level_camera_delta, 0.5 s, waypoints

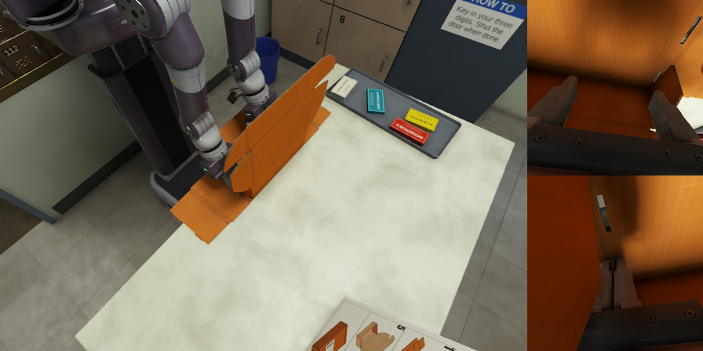R -87 700 379, 34 90 -29, 64 0 77, 7. L 20 645 515, 33 90 -27, 63 0 78, 94. Base. Camera 1519, -1 86 51, 100 1 0

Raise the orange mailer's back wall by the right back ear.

R498502500500500501499 L515460563500500499500 B500500500
